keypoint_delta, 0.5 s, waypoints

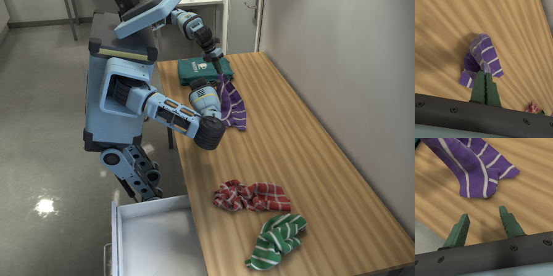R 22 940 1356, 24 85 47, 80 9 -59, 55. L 66 869 1593, 41 91 -10, 66 -36 -66, 2. Base. Camera 1893, 0 64 77, 100 0 0

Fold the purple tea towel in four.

R499500544506518471476520455 L498513509493506516498501510 B500500500
